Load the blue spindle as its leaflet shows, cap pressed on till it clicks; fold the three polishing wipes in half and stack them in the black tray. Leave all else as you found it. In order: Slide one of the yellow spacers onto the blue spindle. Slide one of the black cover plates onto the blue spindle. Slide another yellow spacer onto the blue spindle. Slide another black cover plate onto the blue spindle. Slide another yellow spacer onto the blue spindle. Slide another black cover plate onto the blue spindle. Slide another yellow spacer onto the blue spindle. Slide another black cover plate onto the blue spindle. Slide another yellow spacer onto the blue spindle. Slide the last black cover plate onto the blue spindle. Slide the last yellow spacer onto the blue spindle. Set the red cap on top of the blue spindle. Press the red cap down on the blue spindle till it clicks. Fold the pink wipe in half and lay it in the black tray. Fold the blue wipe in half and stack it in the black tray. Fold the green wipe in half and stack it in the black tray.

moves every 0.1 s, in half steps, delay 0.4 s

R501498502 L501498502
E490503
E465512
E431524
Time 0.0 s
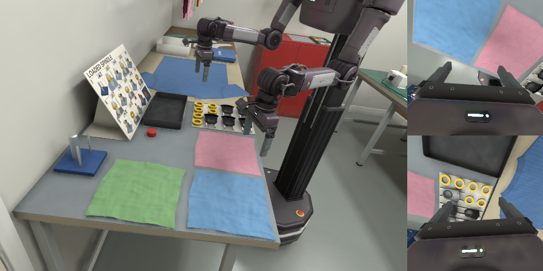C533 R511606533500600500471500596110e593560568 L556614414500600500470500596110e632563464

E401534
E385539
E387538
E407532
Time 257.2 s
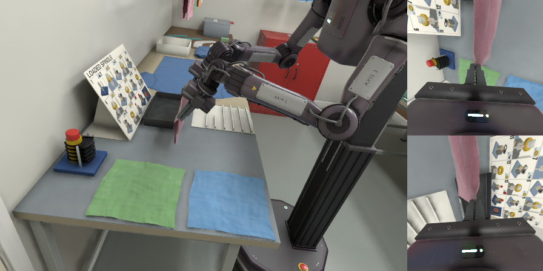C533 R496611497447585504416447505002e605571537 L492611441447585503585553495002e596571387

B514446501
B513451501
B511459501
B508468501
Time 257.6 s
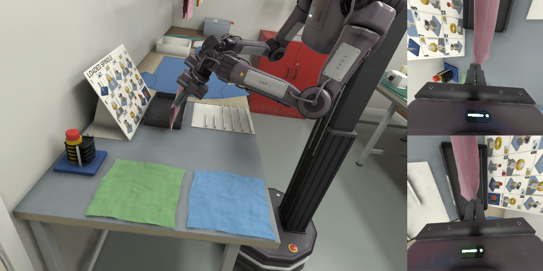C533 R491611522447585503415447505002e599571561 L487611467447585503585553496002e592571412

B505478500
B503489500
hold
hold
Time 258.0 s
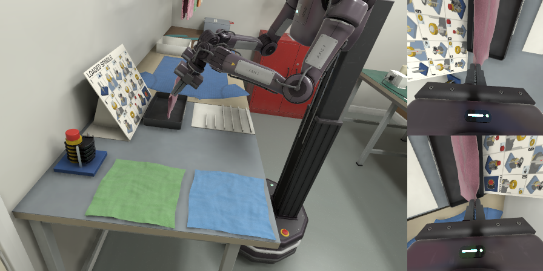C533 R486611544447585503415447505002e595571584 L483611488447585502585553496002e588571434

hold
hold
hold
hold
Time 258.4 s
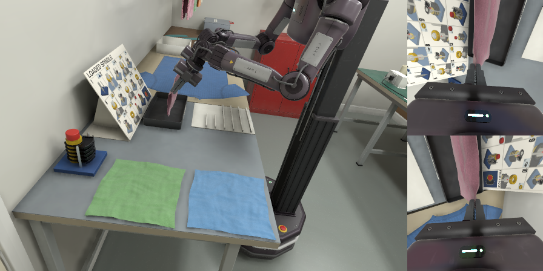C533 R486611547447585503415447505002e593571590 L482611491447585503585553496002e587571440

hold
hold
hold
hold
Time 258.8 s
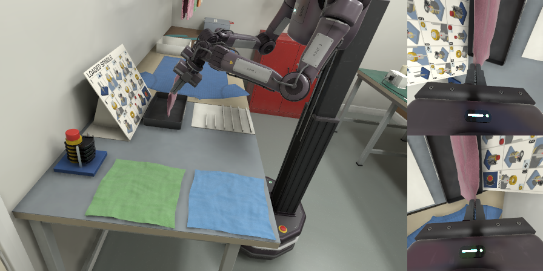C533 R485611547447585503415447505002e593571590 L482611491447585503585553496002e586571440

hold
R486498503 L488498503
R468500504 L470498503
R452500502 L450498502
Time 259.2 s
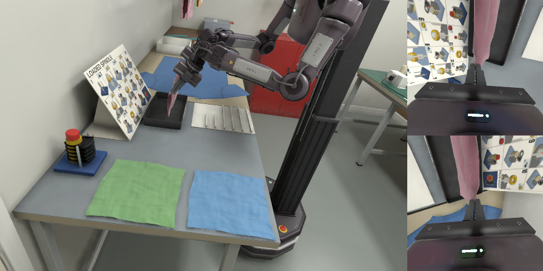C533 R485611547447585503415447505002e593571590 L482611491447585503585553496002e586571440

R438500503 L438500503
R428498503 L432500503
R426498505 L430500503
R428498505 L428498503500498502500
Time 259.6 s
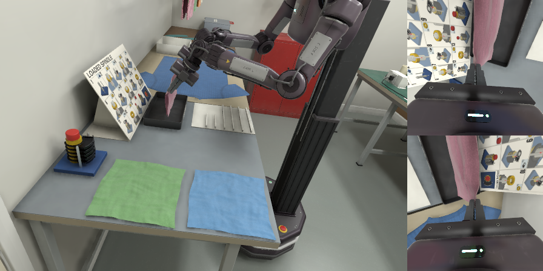C533 R481611548447585503415447505002e591570588 L477611492447585503585553496002e584570442

R432502505500498500500 L432500505
R444512505 L446512505
R462522502 L464524502
R482528501 L482528501
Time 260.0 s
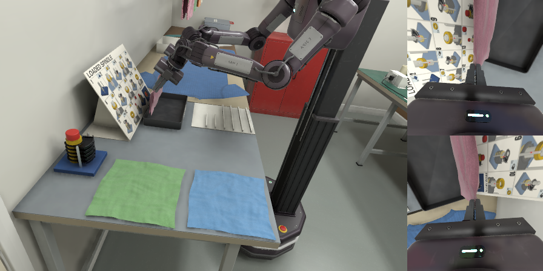C533 R464612548447585503415447505002e578566583 L461612493448585503585552496002e572566448

R500530502500500502500 L500528498
R516526501 L516526499
R526520501 L528522499
R532514498 L534514498
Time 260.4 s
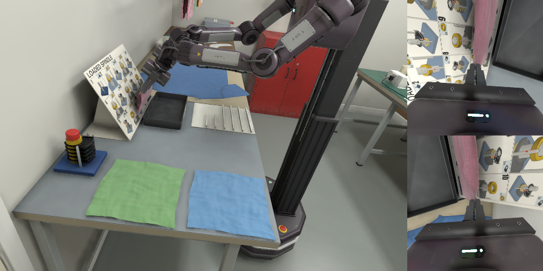C533 R452616549447585502415447504002e567558578 L450616493447585502585553497002e561559454

R536512498 L534510498
R536512498 L534512498
R534512498 L534514498
R532514498 L534514496
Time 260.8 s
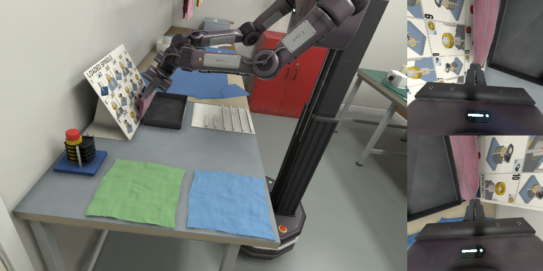C533 R455621549447585503415447504002e568559578 L453622493447585502585553497002e563560454

R532516498 L532514498
R532518500 L532518498
R532520498 L532520498
R530518499 L528518499
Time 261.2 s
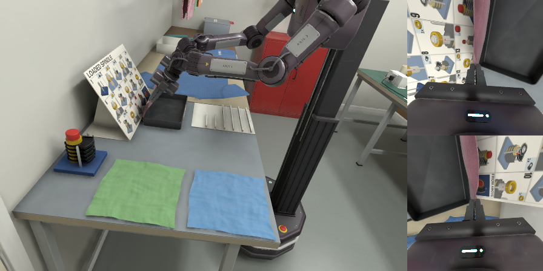C533 R463624549447585502415447504002e574564581 L460625493447585502585553497002e568564450

R526516499 L524516499
R514508499 L516508499
hold
hold
